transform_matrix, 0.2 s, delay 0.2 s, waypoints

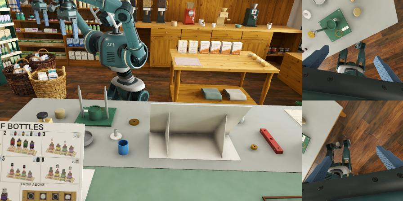R 373 -303 464, 0 0 -100, 0 -100 0, 110. L 408 89 456, 0 0 -100, 0 -100 0, 110. Base. Camera 975 1160 688, -67 -58 -47, -67 74 3
right matrix: 1.000 0.000 0.000 0.373 0.000 -1.000 0.001 -0.303 0.000 -0.001 -1.000 0.464; gripper: 0.110
left matrix: 1.000 0.002 0.000 0.408 0.002 -1.000 0.000 0.089 0.000 0.000 -1.000 0.456; gripper: 0.110
base: 0.000 0.000 0.000

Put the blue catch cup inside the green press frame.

right matrix: 1.000 0.000 0.000 0.373 0.000 -1.000 0.000 -0.303 0.000 0.000 -1.000 0.465
left matrix: 1.000 0.002 0.000 0.411 0.002 -1.000 -0.001 0.145 0.000 0.001 -1.000 0.416; gripper: 0.075
